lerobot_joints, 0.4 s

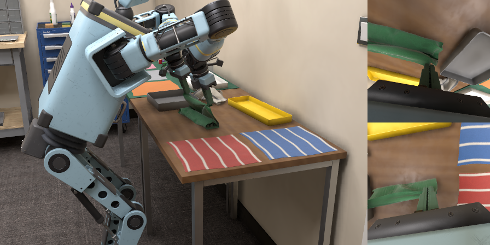R joints 147 27 -123 130 -105 59 -87, 430 -95 892, 33 7 -94, 22 -98 0, 2. L joints 133 24 -108 133 -106 83 -56, 391 85 891, 34 7 -94, -21 98 -1, 2. Torso joints 378. Base. Camera -146 -1612 1381, 28 90 -34, 95 -30 -1
{"right_j1.pos": 147.0, "right_j2.pos": 26.7, "right_j3.pos": -122.9, "right_j4.pos": 130.1, "right_j5.pos": -104.6, "right_j6.pos": 59.1, "right_j7.pos": -87.1, "right_grip.pos": 2, "left_j1.pos": 133.4, "left_j2.pos": 23.8, "left_j3.pos": -107.6, "left_j4.pos": 133.3, "left_j5.pos": -106.4, "left_j6.pos": 83.1, "left_j7.pos": -56.5, "left_grip.pos": 1, "t1.pos": 377.7, "forward.pos": 0.0, "left.pos": 0.0, "turn_left.pos": 0.0}

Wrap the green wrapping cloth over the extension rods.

{"right_j1.pos": 143.7, "right_j2.pos": 26.1, "right_j3.pos": -125.3, "right_j4.pos": 136.2, "right_j5.pos": -112.0, "right_j6.pos": 60.3, "right_j7.pos": -78.3, "right_grip.pos": 0, "left_j1.pos": 130.1, "left_j2.pos": 19.6, "left_j3.pos": -110.5, "left_j4.pos": 136.7, "left_j5.pos": -110.0, "left_j6.pos": 83.0, "left_j7.pos": -48.0, "left_grip.pos": 0, "t1.pos": 375.8, "forward.pos": 0.0, "left.pos": 0.0, "turn_left.pos": 0.0}
